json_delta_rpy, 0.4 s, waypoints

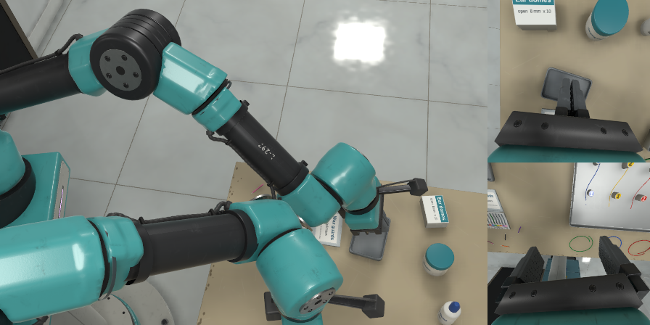R 638 -236 185, 0 0 -100, 0 -100 0, 94. L 816 -34 57, 40 -11 -91, -26 -97 0, 2. Camera 600 -463 992, -3 54 -84, 99 -7 -8

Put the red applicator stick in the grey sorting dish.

{"right": {"position": {"x": 0.1, "y": -0.1, "z": 0.0}}, "left": {"position": {"x": 4.7, "y": -1.9, "z": -11.0}, "rotation": {"roll": 0.2, "pitch": -0.3, "yaw": 0.1}, "grip": 0.04}}
